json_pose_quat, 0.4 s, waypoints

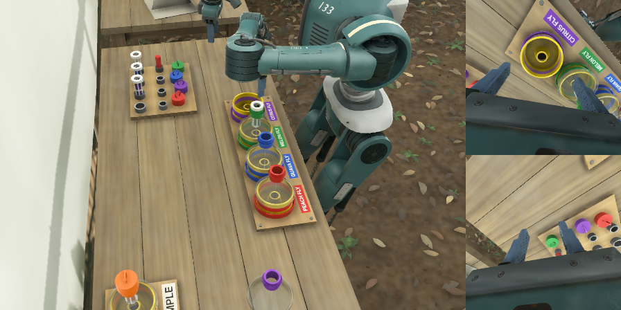R 365 -312 179, 1 0 -100, 34 94 0, 53. L 287 -70 140, 1 0 -100, -45 90 0, 110. Base. Camera 541 1125 1053, -12 -69 -71, -99 17 0
{"right": {"position": [0.365, -0.312, 0.179], "rotation": [0.005, 0.175, 0.985, -0.001], "gripper": 0.053}, "left": {"position": [0.287, -0.070, 0.140], "rotation": [0.003, -0.229, 0.973, 0.000], "gripper": 0.110}, "base": [0.000, 0.000, 0.000]}

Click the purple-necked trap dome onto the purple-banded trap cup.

{"right": {"position": [0.365, -0.311, 0.180], "rotation": [0.006, 0.175, 0.985, -0.001]}, "left": {"position": [0.295, 0.006, 0.196], "rotation": [-0.001, -0.233, 0.972, 0.001]}}
